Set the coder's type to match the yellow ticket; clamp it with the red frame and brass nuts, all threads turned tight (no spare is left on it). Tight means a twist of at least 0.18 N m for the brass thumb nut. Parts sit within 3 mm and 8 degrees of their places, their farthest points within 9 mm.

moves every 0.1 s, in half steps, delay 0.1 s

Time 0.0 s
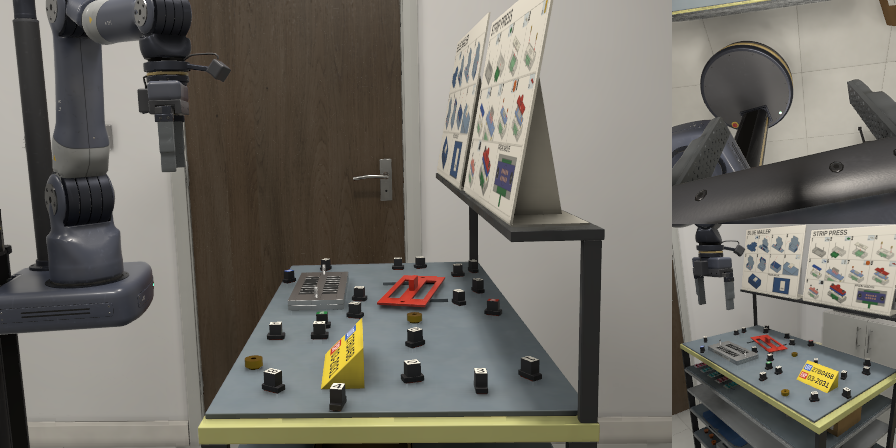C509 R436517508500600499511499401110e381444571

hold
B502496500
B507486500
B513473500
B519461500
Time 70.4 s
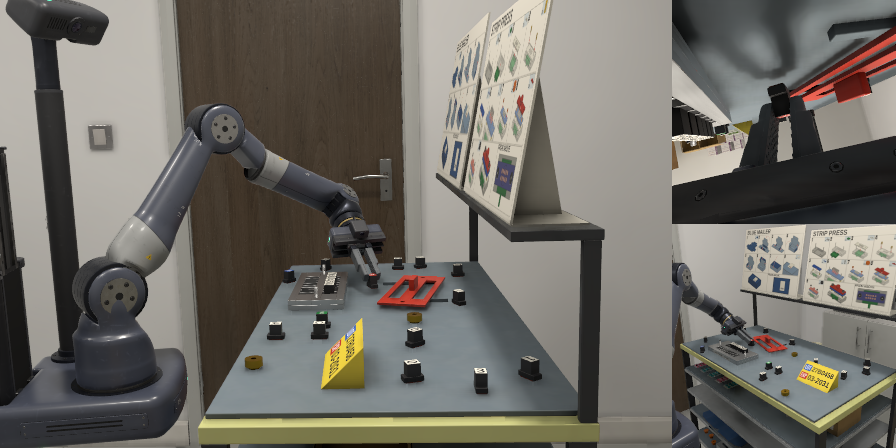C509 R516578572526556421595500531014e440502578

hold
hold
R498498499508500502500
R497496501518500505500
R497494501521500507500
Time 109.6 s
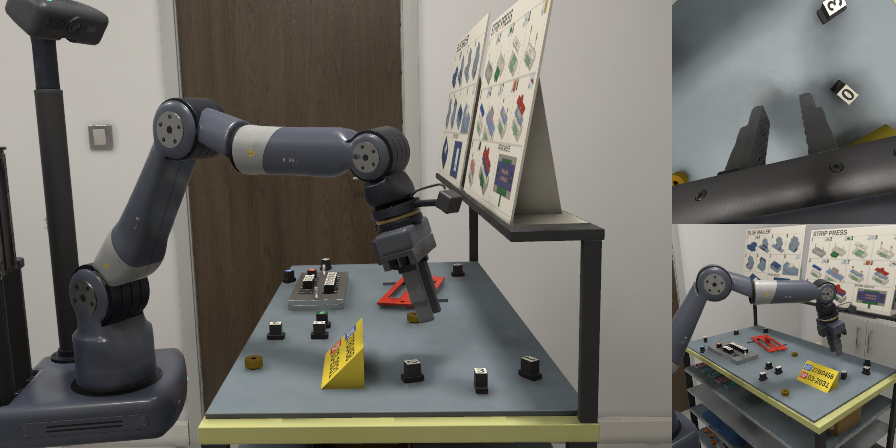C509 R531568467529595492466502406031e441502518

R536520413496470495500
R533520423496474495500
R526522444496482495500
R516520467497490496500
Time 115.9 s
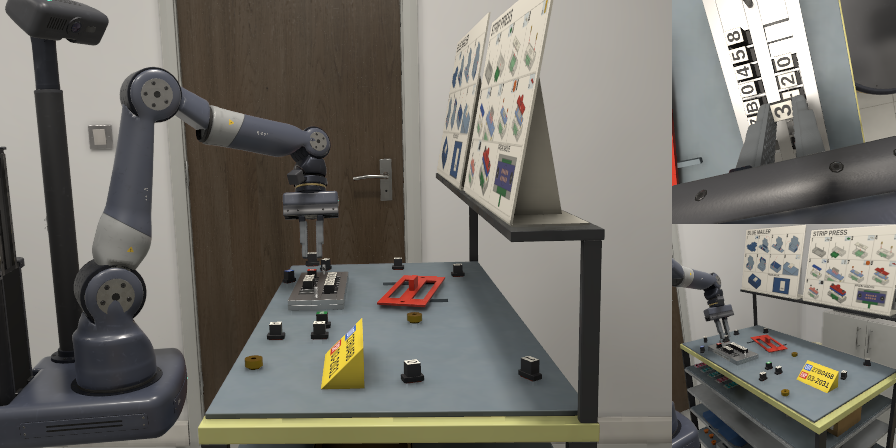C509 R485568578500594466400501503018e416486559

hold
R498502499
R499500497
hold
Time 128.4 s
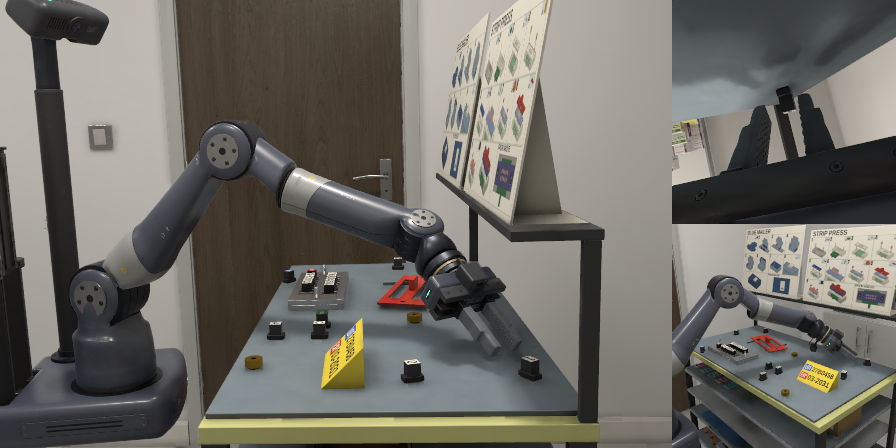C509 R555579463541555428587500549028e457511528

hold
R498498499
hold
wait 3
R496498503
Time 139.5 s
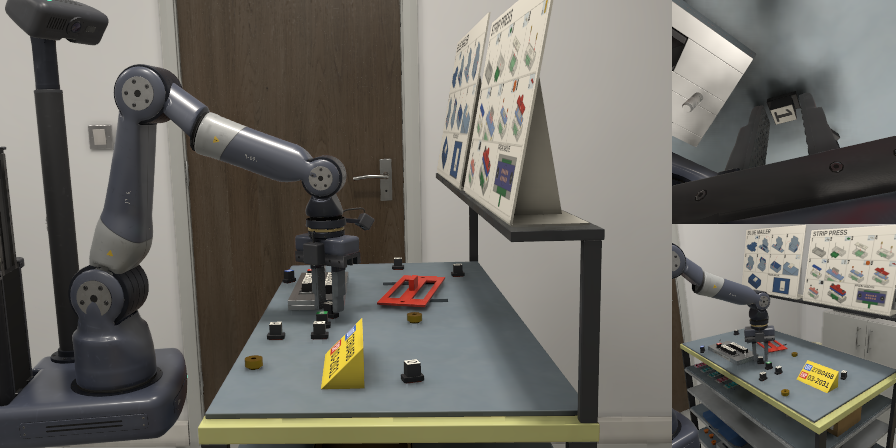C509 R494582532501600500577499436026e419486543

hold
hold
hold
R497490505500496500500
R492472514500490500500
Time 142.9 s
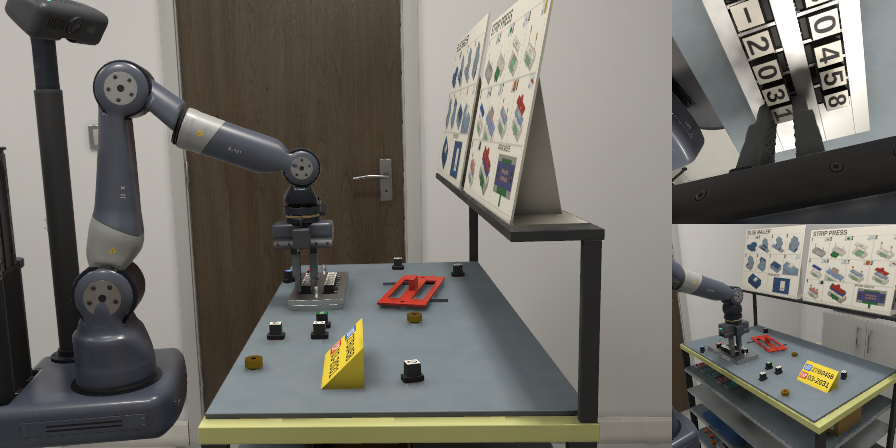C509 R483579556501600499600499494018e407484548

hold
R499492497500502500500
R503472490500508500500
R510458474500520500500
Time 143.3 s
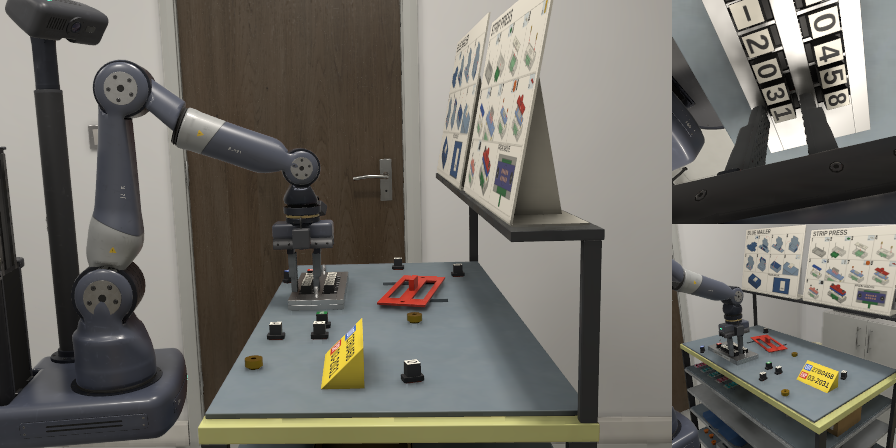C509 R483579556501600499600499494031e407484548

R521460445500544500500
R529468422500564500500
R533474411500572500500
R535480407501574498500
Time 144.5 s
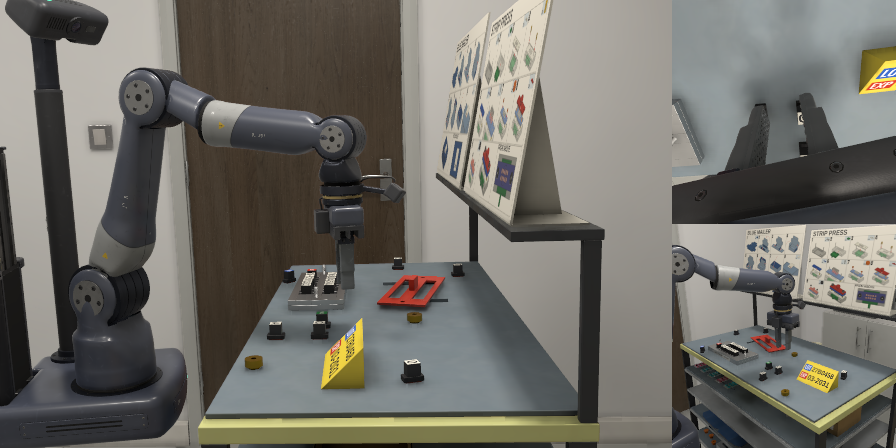C509 R503566505501600500507499400031e425489534

R535504407500576500500
R534506409500576500500
R535510412498574499500
R535512412498574499500
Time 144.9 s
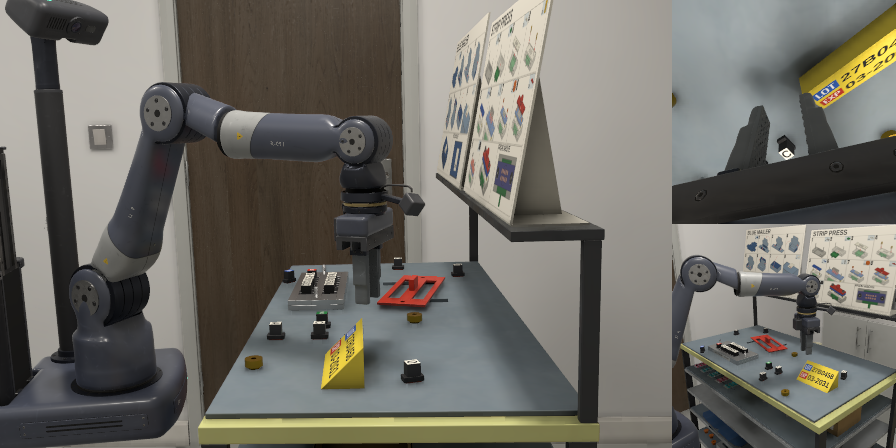C509 R510567485501600500452500412031e436496524

R534512409500574500500
R532514413500570500500
R531520419498566499500
R523526437498554499500
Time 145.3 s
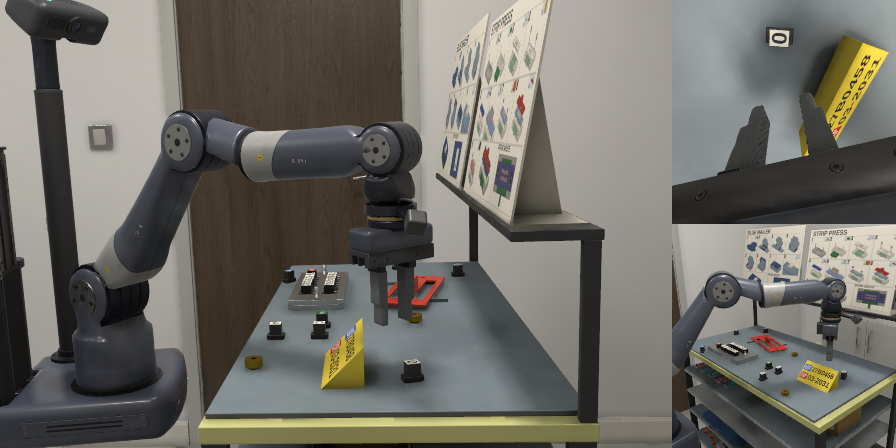C509 R518569466500600500413500450031e447509512

R515532460500536500500
R507528479500518500500
R502514492498506499500
hold
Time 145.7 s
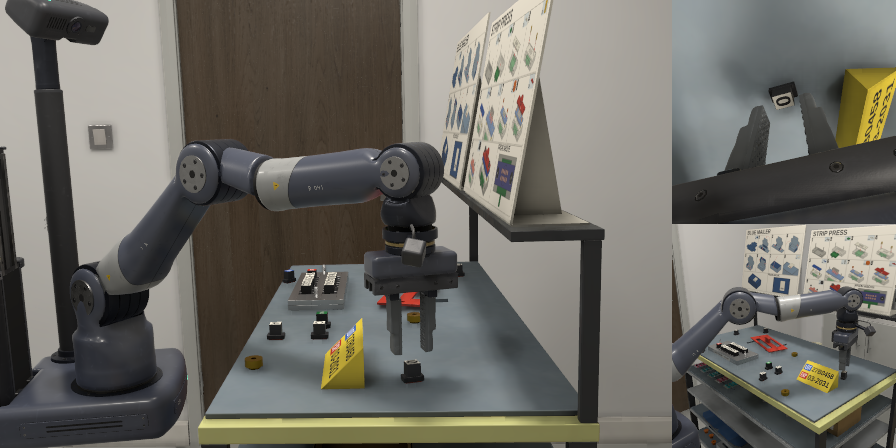C509 R522576456500600500403500477031e453519505

hold
hold
hold
R498498504
R497496505
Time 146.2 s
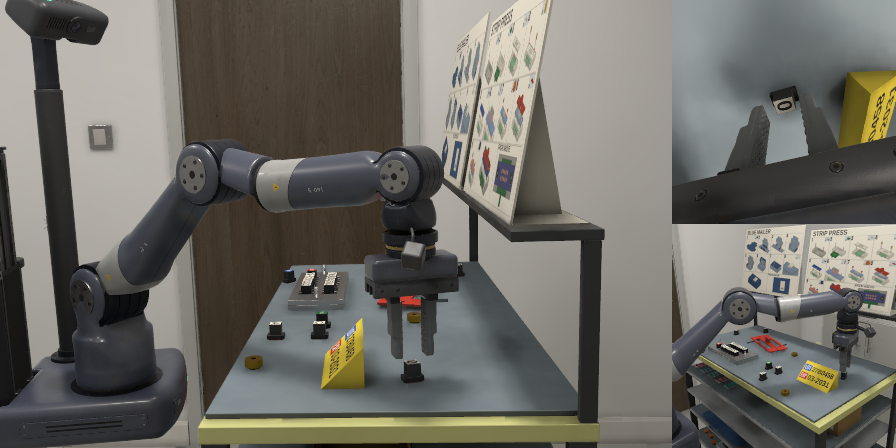C509 R522576456500600499402500478031e453518505

hold
R497498501
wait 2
R498512499
R498526499
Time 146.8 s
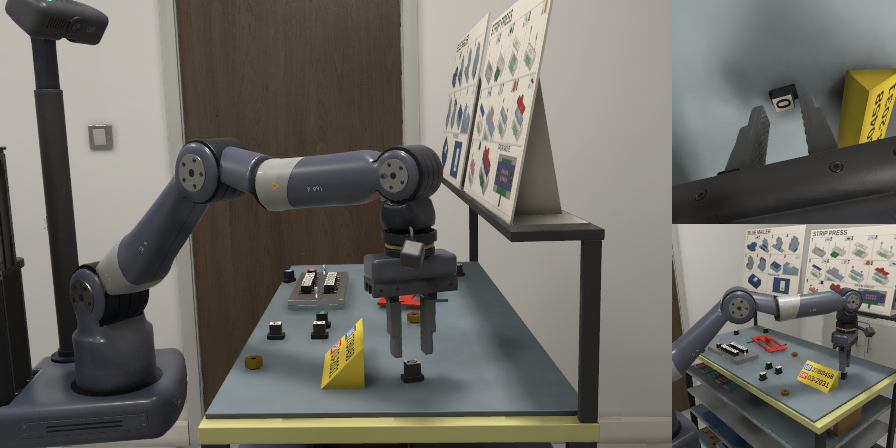C509 R522576456500600499403500478031e452518505

R500528500
R499520502
hold
hold
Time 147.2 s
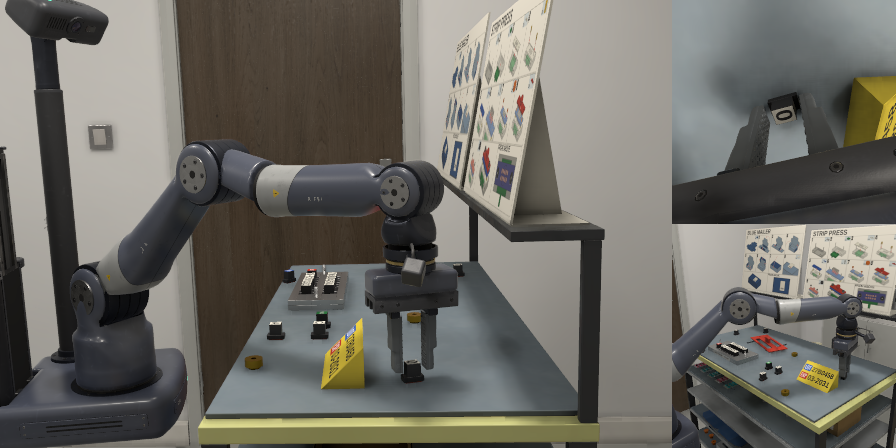C509 R522582456500600499403500478031e453518505

R497498501
hold
R497498501501500498479
R499498502
R499498502500500500500
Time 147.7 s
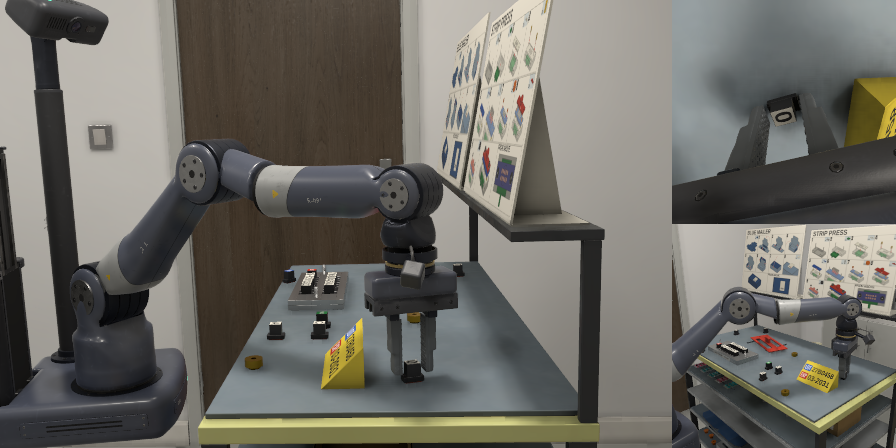C509 R522582456501600500403501478030e452518505

hold
hold
hold
R499496502500498500500
R496474511500494500500
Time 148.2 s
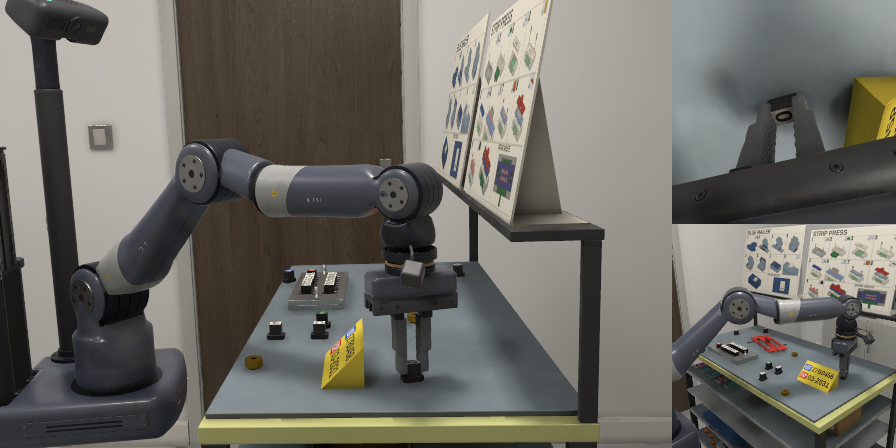C509 R522582456501600500403501478018e452518505

R492450523500486500500
R486432542500472500500
R480430562500460500500
R473446583500448500500
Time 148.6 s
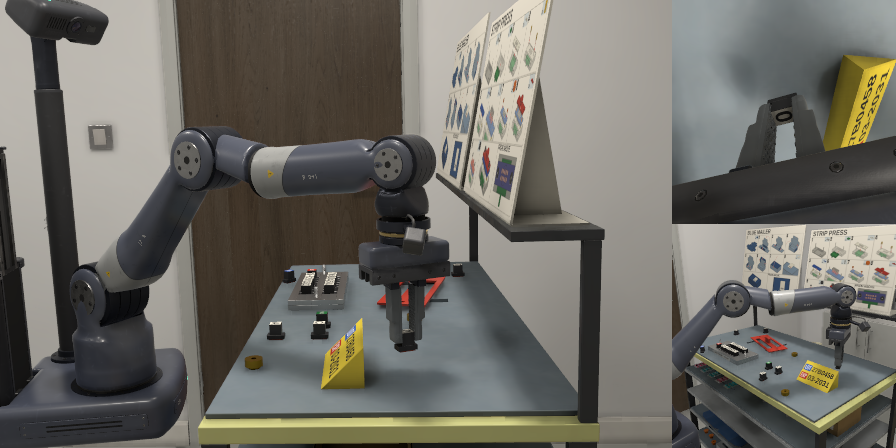C509 R520571463501600500407500463018e450513508

R468470599500438500500
R468488608500432500500
R466494611500430500500
R465500609502432501500
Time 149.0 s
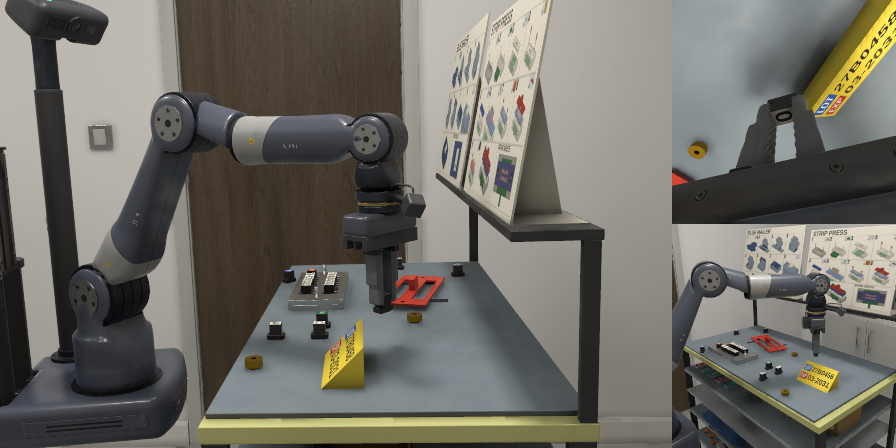C509 R514566484501600499435500424018e440499521

R465500609502430501500
R467502610500430500500
R467500610500430500500
R468498608502432501500
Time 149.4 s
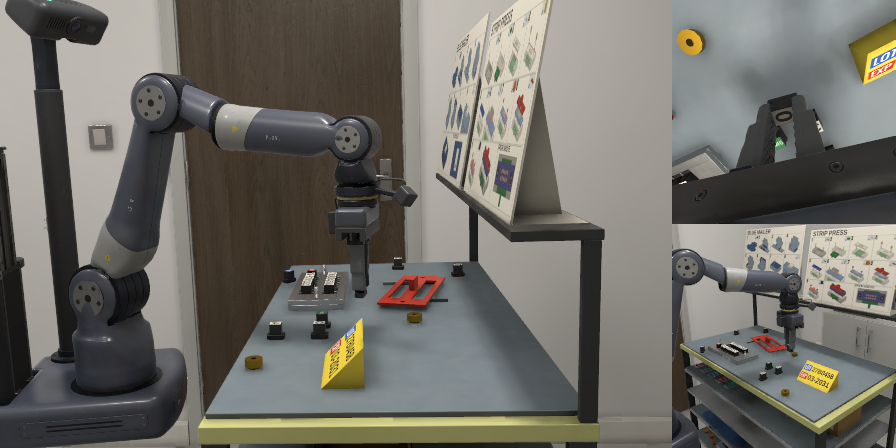C509 R507566508501600499482499402018e429491533

R468496608502432501500
R467494610500430500500
R467494610500430500500
R467494610502430501500
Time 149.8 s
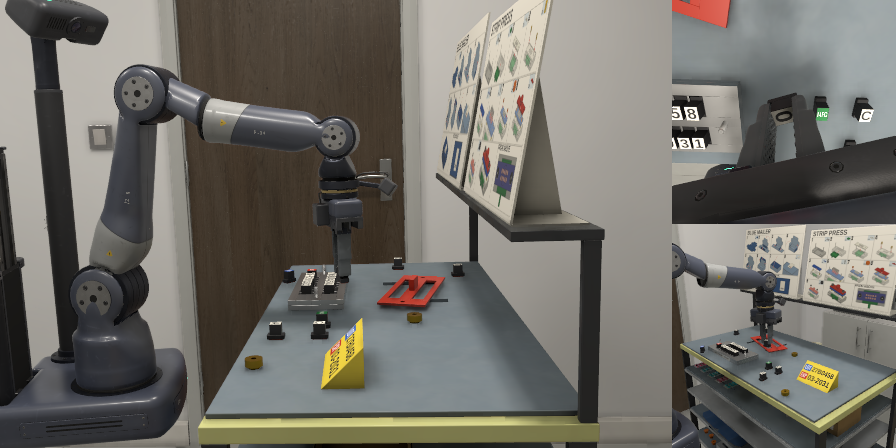C509 R500565532501600499533499406018e419486542

R467496610502430501500
R468500608502430501500
R468502608502430501500
R469506606500432500500
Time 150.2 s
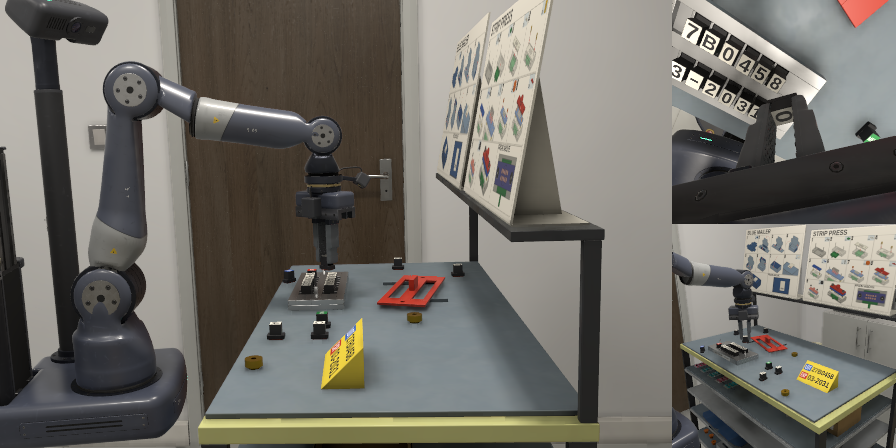C509 R493565556501600500577499436018e412484548

R468508603501434498500
R470512600503436499500
R475516587502444501500
R484522558502462501500
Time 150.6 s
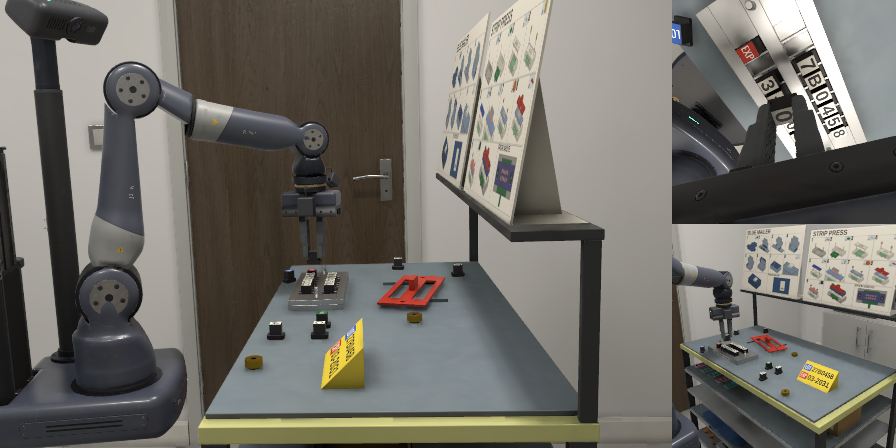C509 R486567578501600500598499480018e409484551

R490526531502480501500
R496516511500492500500
R499504502500498500500
hold
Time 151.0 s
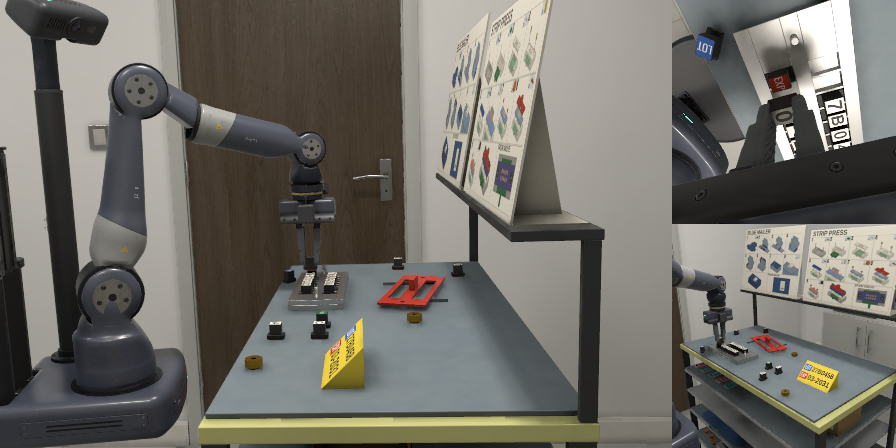C509 R484572585501600500600499495018e411484554

hold
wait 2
R499500497
R500500496
hold
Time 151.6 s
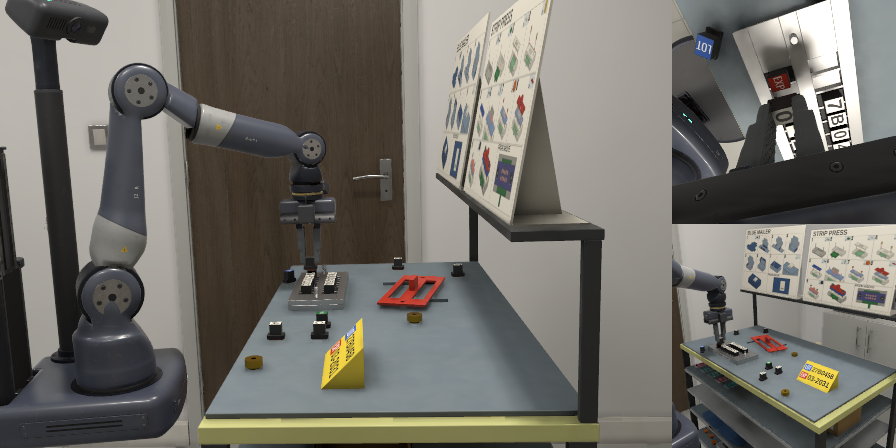C509 R484572585501600500600499494018e411484554

hold
hold
R500518500
R500534500
R501532498
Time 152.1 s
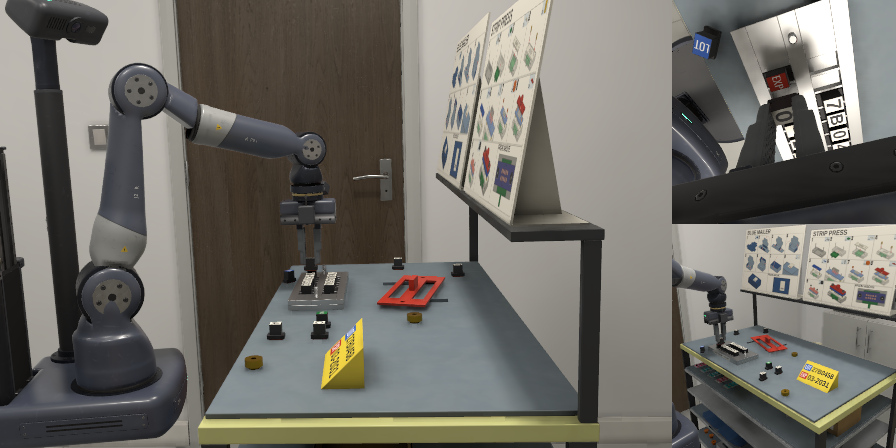C509 R485573584501600500600499494018e411485554

R501520498
R498514499
R500512500
R500506500
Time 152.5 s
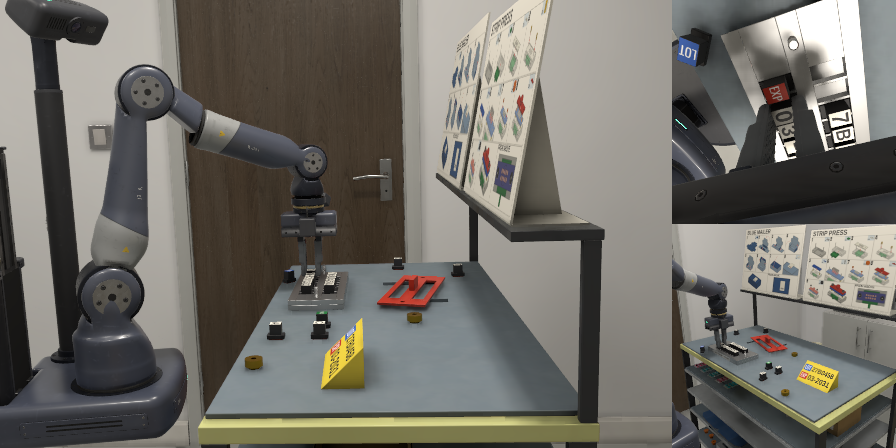C509 R485579584501600500600499494018e413485555

hold
hold
R499502497500500500513
hold
hold
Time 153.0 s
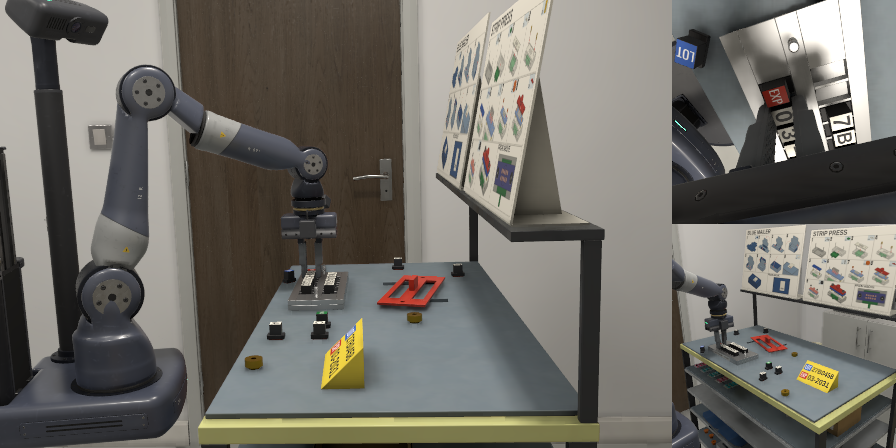C509 R485579585501600500600499494019e414485555

hold
R502488501
R504470505
R518460517
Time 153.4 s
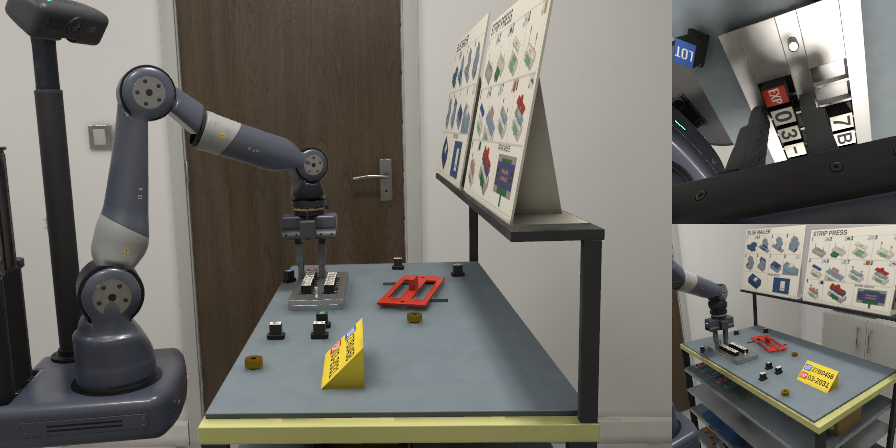C509 R485579585501600500600499494031e414485555

R541458534500502500500
R563462548
R571470557500502500500
R572480560500504500500
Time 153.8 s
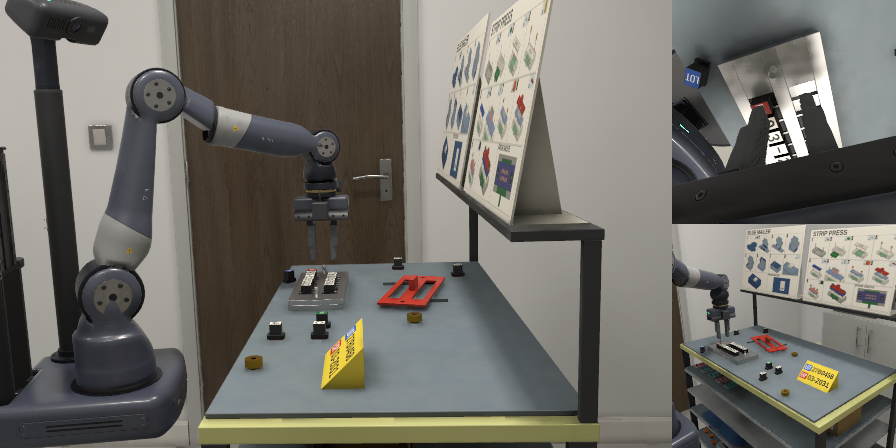C509 R493570591501600500600499493031e419487558

R575486562
R578494561501502498500
R577500563501502498500
R575506562
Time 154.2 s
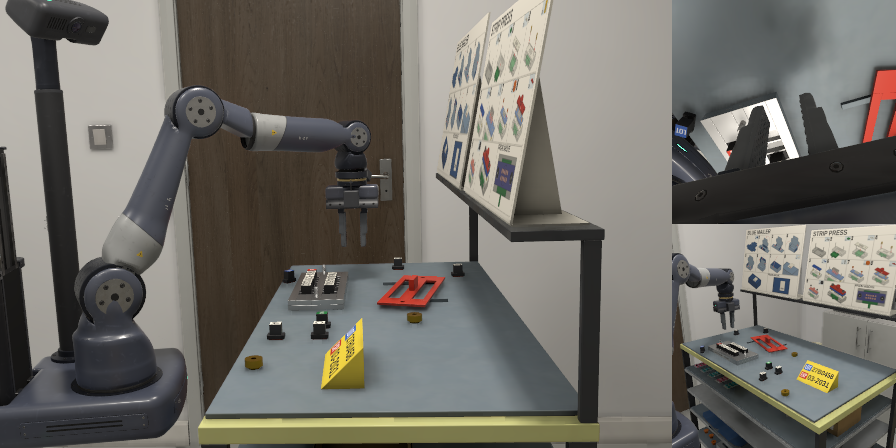C509 R510567605501600500600499491031e435495567

R575512562501502498500
R569520556501504498500
R563526551
R548528538
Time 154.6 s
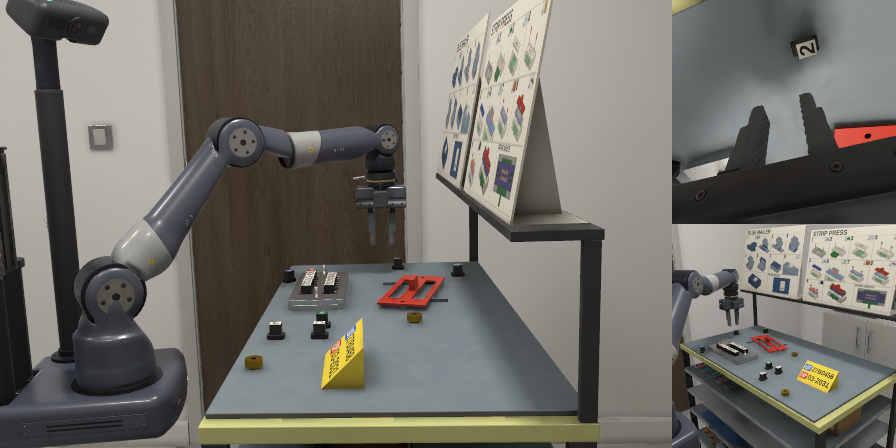C509 R526570618501600500599499489031e451511578

R528528520
R511520508
R504508502
hold
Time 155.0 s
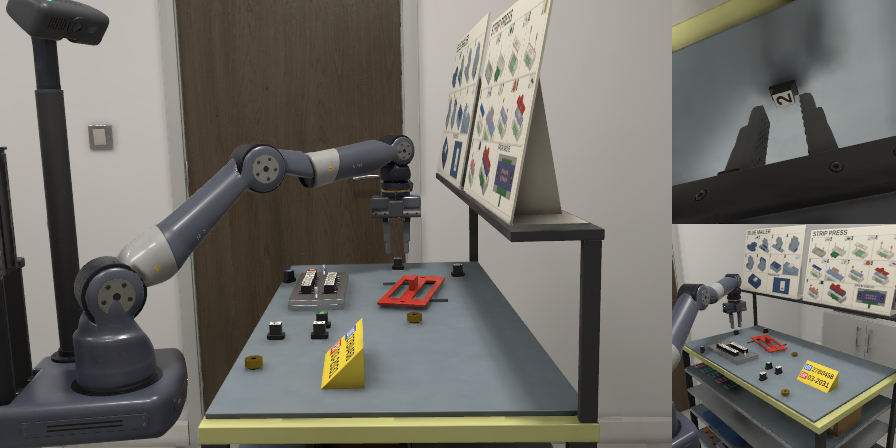C509 R533576624501600500599499489031e459522583

hold
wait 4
R496496498
hold
hold
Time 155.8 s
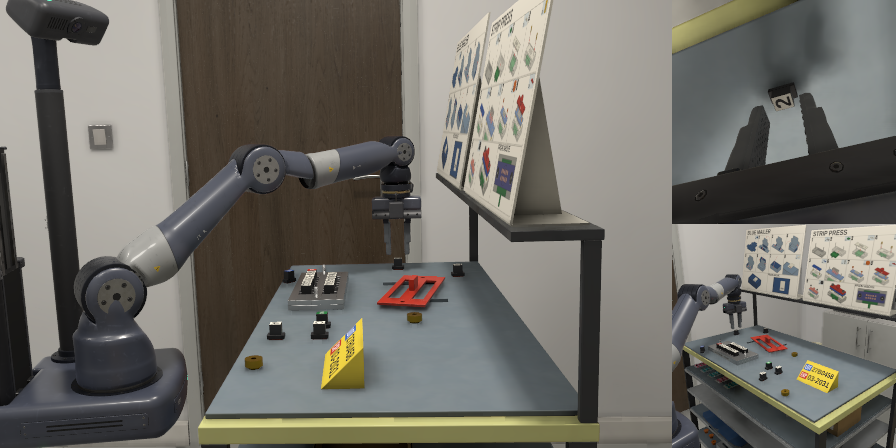C509 R533576624501600500599499489031e459522583

hold
R499514497502500501500
R499526497
R497528496
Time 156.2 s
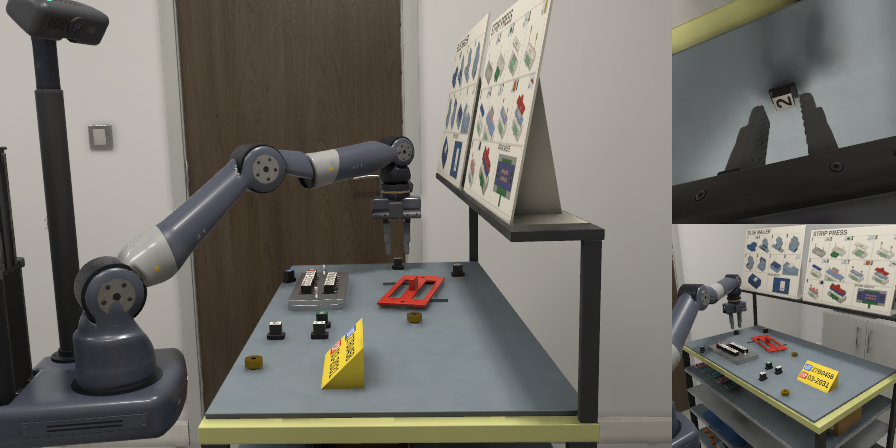C509 R533577624501600500599499489031e459522583

R497518496500502500500
hold
hold
R498498499
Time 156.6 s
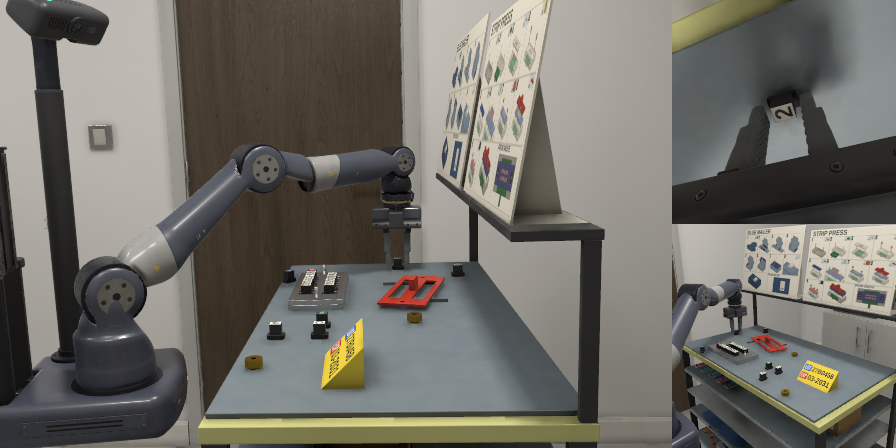C509 R533582624500600500599500488031e459522583

hold
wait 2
R499498497500500500479
hold
hold
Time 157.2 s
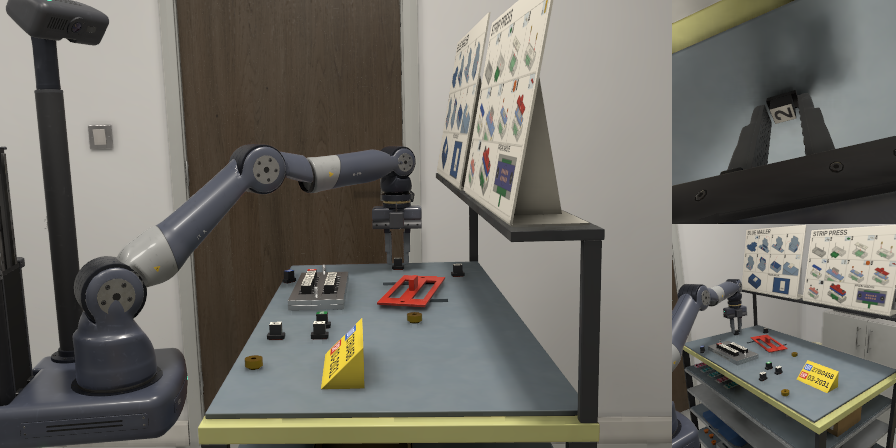C509 R533582624500600500599500488023e459522583

hold
hold
hold
R496484495500506500500
R490460490500518500500
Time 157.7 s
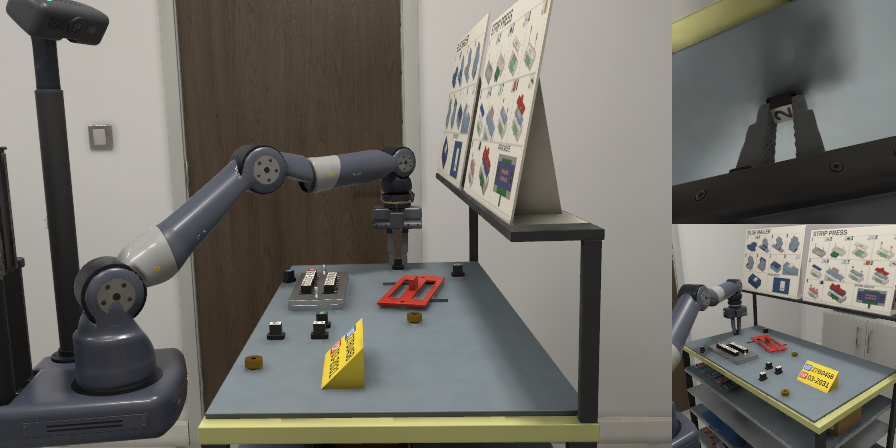C509 R533582624500600500599500487018e459523583

R483446481500534500500
R475452475500552500500
R472468468500564500500
R470484468500568500500
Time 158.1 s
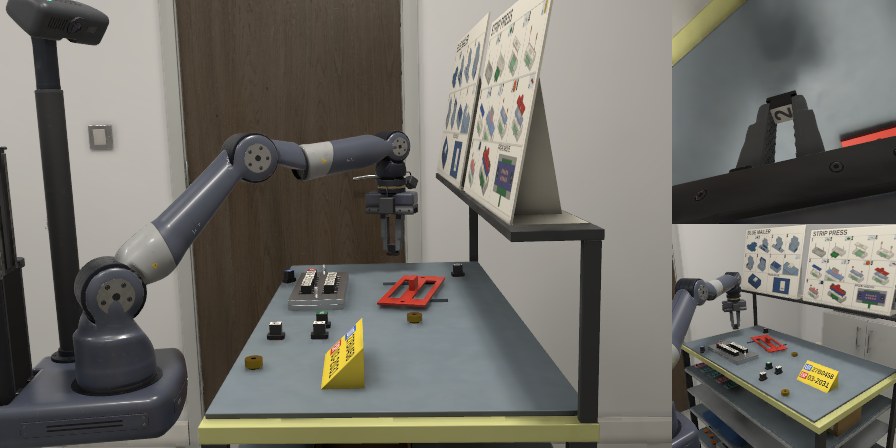C509 R529572620501600500591500458018e455517580

R468492467500570500500
R468494467500572500500
R468492467500572500500
R466492466500572500500
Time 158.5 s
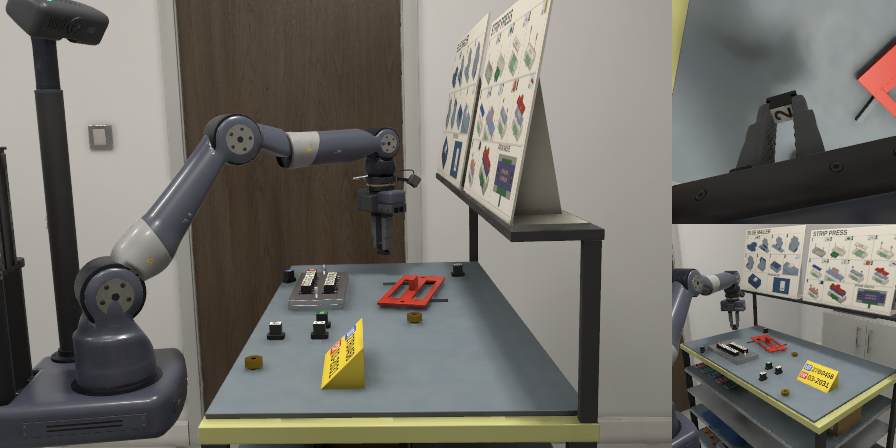C509 R523571613501600500557500418018e448507575

R468490467500572500500
R469488465500572500500
R469486465500572500500
R466486466500574500500
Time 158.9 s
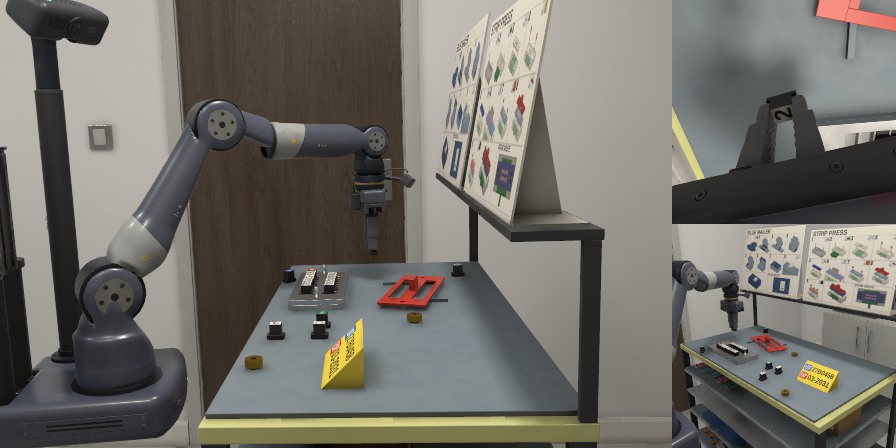C509 R516569606501600500506500400018e441500570

R468490467500572500500
R468492467500572500500
R468494467500570500500
R468494467500572500500
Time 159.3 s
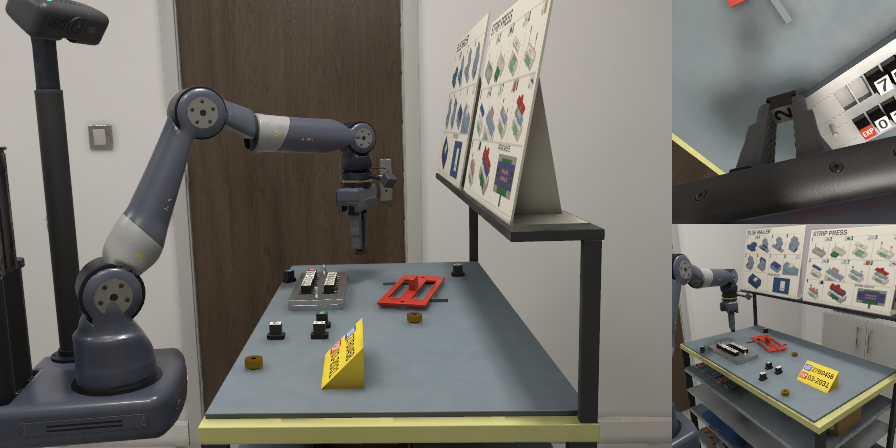C509 R510567599501600500454501411018e434495565

R468496467500572500500
R470498468500570500500
R469500465500574500500
R469502465500572500500
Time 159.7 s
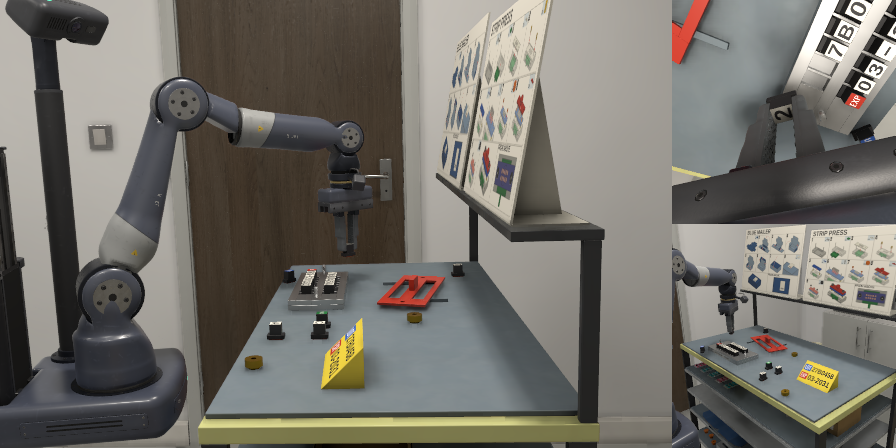C509 R503567592501600500415501448018e427490561

R472504468500568500500
R472508471500564500500
R477514476500550500500
R484520484500532500500
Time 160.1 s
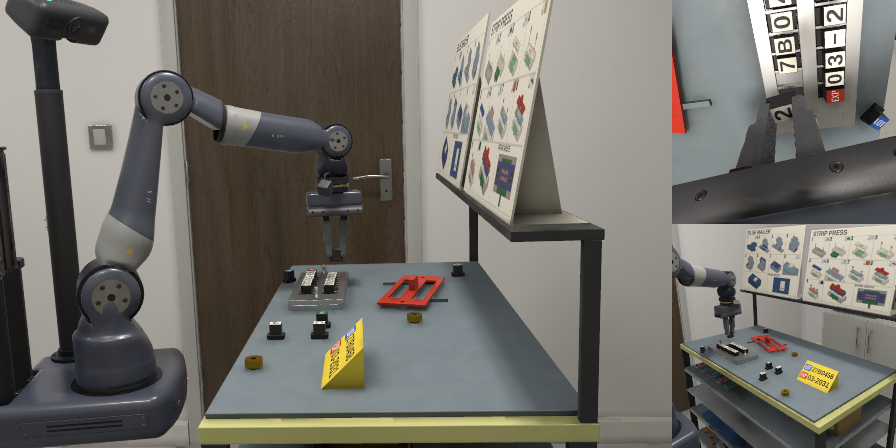C509 R497569586501600500400501495018e421488557

R492518493500516500500
hold
hold
hold
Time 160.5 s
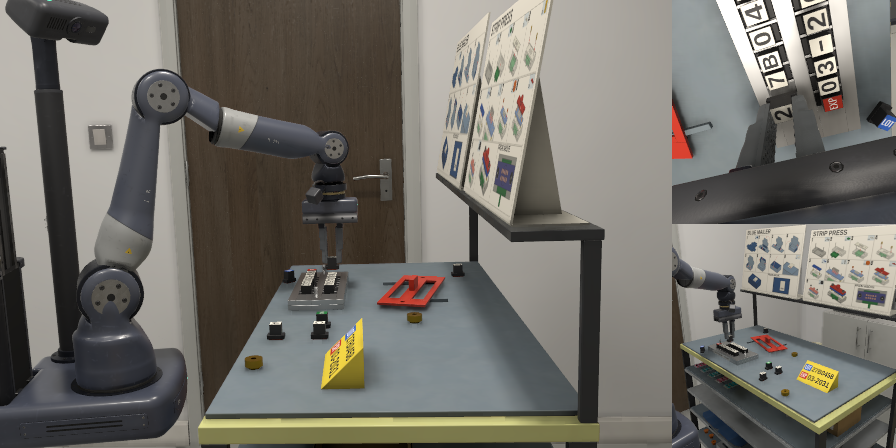C509 R496572584501600500400501506018e420487556

R501516498
R501532498503502499500
R500530500
R498520499
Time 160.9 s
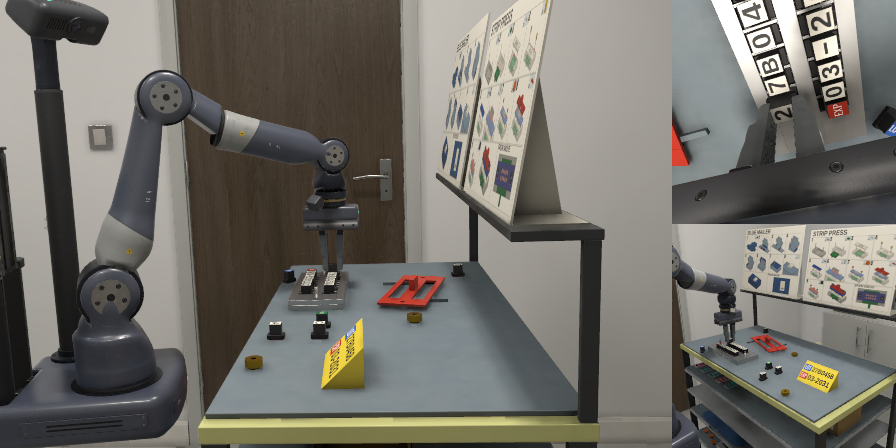C509 R496576584501600501400501506018e421488557

R498514499
R498512499
hold
hold
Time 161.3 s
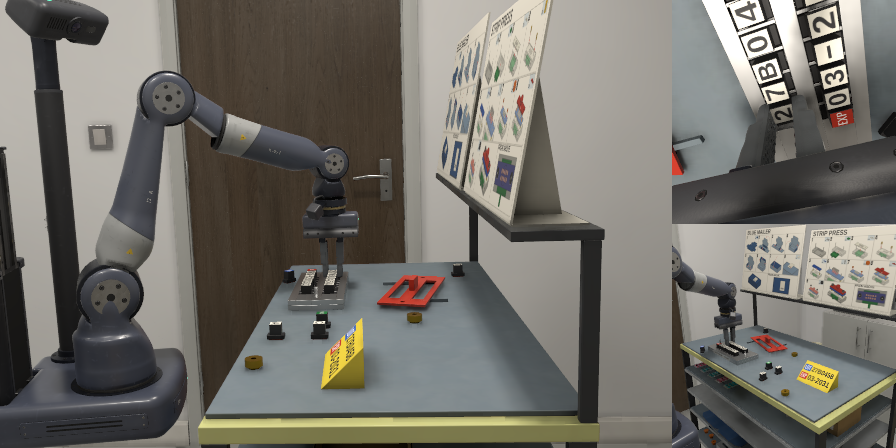C509 R496579584501600501400501506018e422488557

hold
R501498498500500500513
hold
hold
R498500499
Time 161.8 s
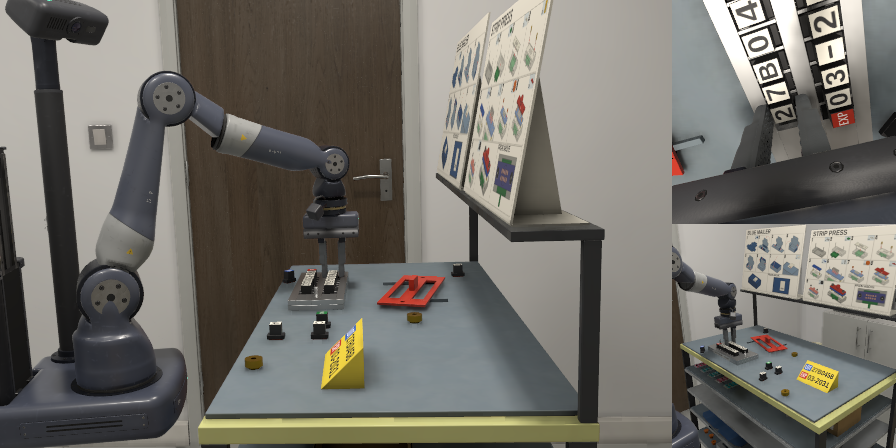C509 R496579584501600501400501506028e422488557

R495488502500496500500
R488468505500490500500
R473458515500474500500
R453464531500452500500
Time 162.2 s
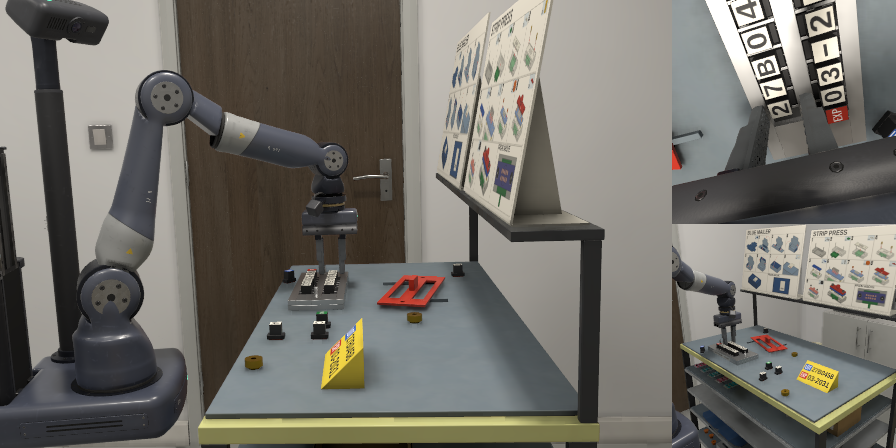C509 R495576585501600501400501503031e421487557

R440478542500436500500
R431488547500428500500
R432500545500430500500
R438510541500434500500
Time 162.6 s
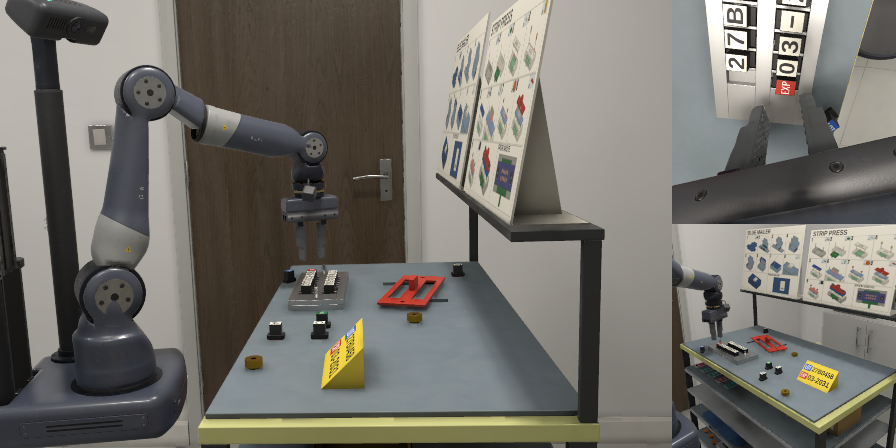C509 R483571594501600501408501460031e412485556

R452518533499448502500
R471526520499468502500
R484522509500484500500
R495510502
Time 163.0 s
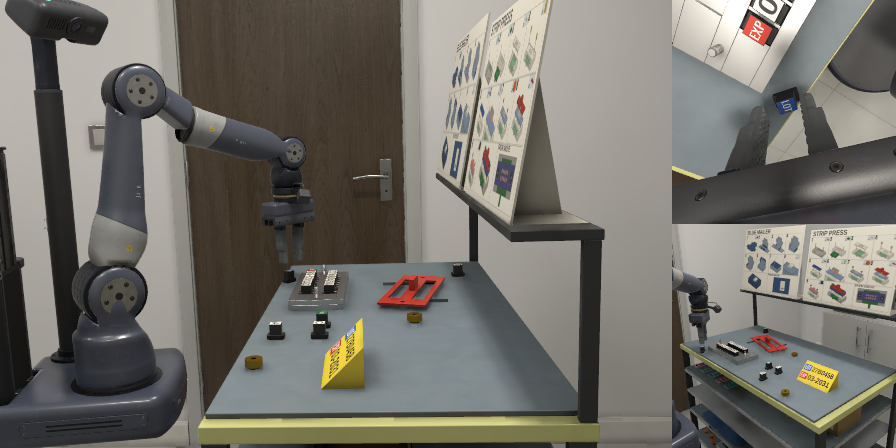C509 R473574601501600500429501430031e408484557

hold
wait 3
R500500500
hold
R501500498
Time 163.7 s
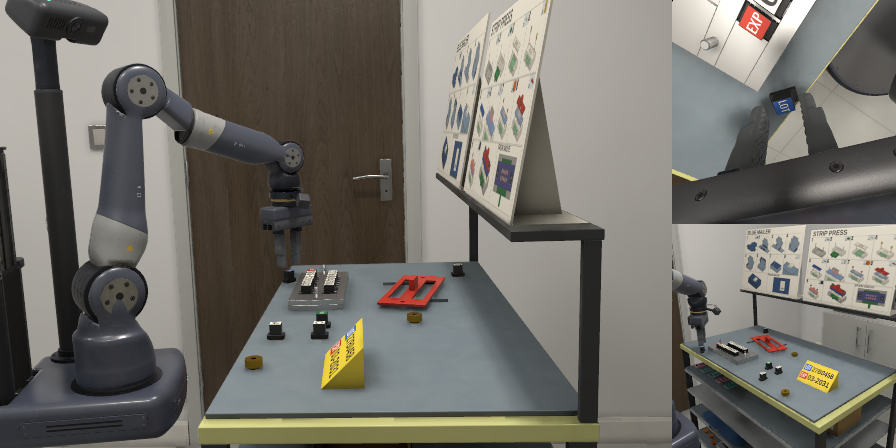C509 R472576602501600500432501427031e408484557

hold
hold
R498514499502498501500
R498528499
R500528500
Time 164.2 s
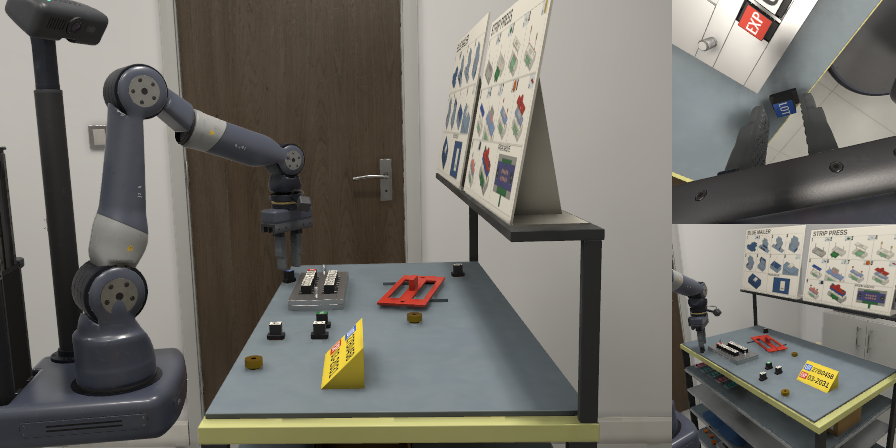C509 R472579601501600501432501426031e409484557

R501520498
R499510497
hold
hold
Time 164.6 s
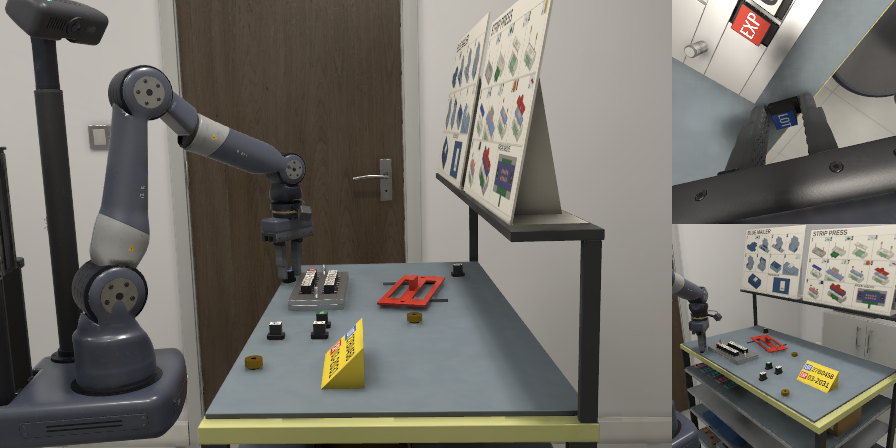C509 R472582601501600501432501426031e410485558

R500498500500500500479
hold
hold
hold
hold
